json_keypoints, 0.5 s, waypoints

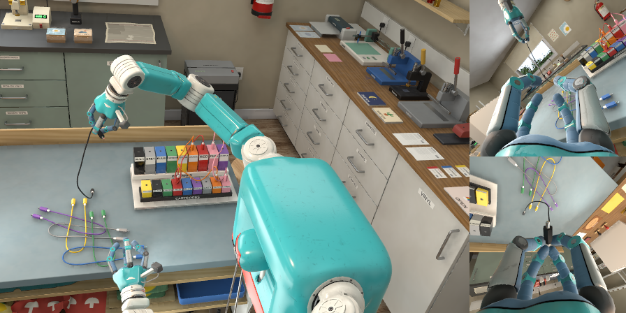R 480 -449 383, 38 -20 -90, 85 -32 42, 7, tips 0 -13 123, 15 0 123, 0 8 120, -5 0 119. L 419 -166 186, 8 -96 26, -100 -8 0, 30, tips 0 22 123, 21 0 123, 0 -22 123, -22 0 123. Base. Camera 459 746 1123, -26 -78 -56, -96 23 12
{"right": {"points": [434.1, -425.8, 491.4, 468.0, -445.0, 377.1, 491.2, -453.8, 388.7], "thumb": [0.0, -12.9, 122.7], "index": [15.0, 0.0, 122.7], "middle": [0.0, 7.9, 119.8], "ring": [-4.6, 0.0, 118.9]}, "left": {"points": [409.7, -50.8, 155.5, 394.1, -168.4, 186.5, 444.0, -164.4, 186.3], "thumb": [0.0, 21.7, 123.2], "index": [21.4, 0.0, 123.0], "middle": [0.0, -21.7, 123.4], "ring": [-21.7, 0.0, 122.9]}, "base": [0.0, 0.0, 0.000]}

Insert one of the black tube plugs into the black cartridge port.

{"right": {"points": [436.8, -354.0, 388.2, 439.5, -377.5, 270.1, 455.3, -388.9, 274.5], "thumb": [0.0, -2.4, 117.3], "index": [-0.1, 0.0, 115.1], "middle": [0.0, -1.1, 114.8], "ring": [1.4, 0.0, 115.1]}, "left": {"points": [419.9, -148.7, 184.2, 404.6, -266.3, 215.1, 454.0, -262.3, 215.0], "thumb": [0.0, 22.0, 123.3], "index": [21.8, 0.0, 122.3], "middle": [0.0, -21.6, 123.4], "ring": [-22.6, 0.0, 122.8]}, "base": [0.0, 0.0, -0.001]}
